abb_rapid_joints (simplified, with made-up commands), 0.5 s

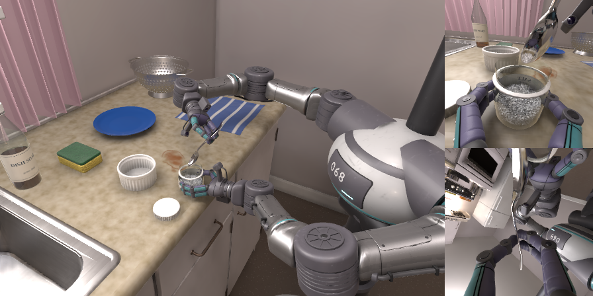R joints 89 67 93 85 -13 -79 152, 338 -184 136, -11 97 -20, -82 -21 -54, 0, tips 0 -6 95, 8 3 96, -8 4 95. L joints 82 -3 72 90 -12 48 16, 379 -186 24, 69 -71 -15, -72 -69 0, 51, tips 0 32 95, 8 -30 96, -8 -30 96. Torso joints 290. Camera 482 349 485, -26 -79 -56, -96 29 4
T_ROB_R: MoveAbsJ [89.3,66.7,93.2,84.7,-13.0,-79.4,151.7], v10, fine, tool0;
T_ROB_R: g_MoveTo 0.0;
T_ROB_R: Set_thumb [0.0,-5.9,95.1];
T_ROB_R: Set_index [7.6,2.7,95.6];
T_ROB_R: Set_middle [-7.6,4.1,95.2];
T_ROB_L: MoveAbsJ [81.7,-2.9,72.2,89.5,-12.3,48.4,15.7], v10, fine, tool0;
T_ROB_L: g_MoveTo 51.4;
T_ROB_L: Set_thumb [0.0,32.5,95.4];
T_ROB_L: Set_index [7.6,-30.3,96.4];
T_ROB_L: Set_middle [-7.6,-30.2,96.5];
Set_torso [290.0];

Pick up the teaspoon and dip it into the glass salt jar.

T_ROB_R: MoveAbsJ [83.4,60.0,91.9,73.2,-6.6,-86.0,160.0], v100, fine, tool0;
T_ROB_R: Set_thumb [0.0,3.5,90.7];
T_ROB_R: Set_index [7.6,-5.6,91.3];
T_ROB_R: Set_middle [-7.6,-2.8,91.8];
T_ROB_L: MoveAbsJ [81.8,-2.9,72.2,89.6,-12.3,48.4,15.6], v10, fine, tool0;
T_ROB_L: g_MoveTo 36.5;
T_ROB_L: Set_thumb [0.0,-6.4,80.5];
T_ROB_L: Set_index [7.6,2.3,87.0];
T_ROB_L: Set_middle [-7.6,2.4,87.0];
